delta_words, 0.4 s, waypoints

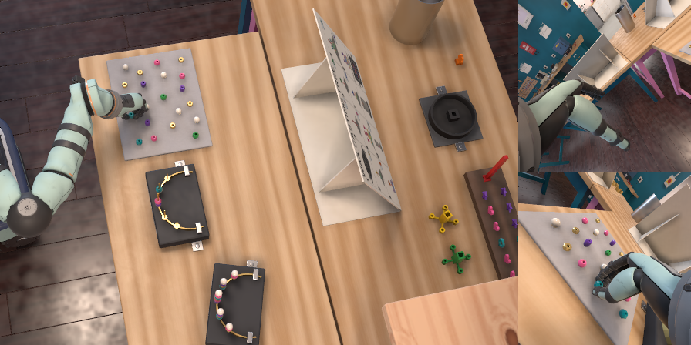R -126 1861 897, 0 100 0, 91 0 41, 8, tips 13 28 104, 20 50 105, 6 47 105. L -310 1559 1346, 0 100 0, -94 0 -34, 81, tips 13 10 103, 18 -89 104, 3 -90 105. Base. Camera 1874, 9 92 38, 100 -9 0

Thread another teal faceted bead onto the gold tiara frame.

R right 3 up 21 near 9 cw 1 close 8t499506498i499496499m499497499 L right 0 tipaway 0 B500500500
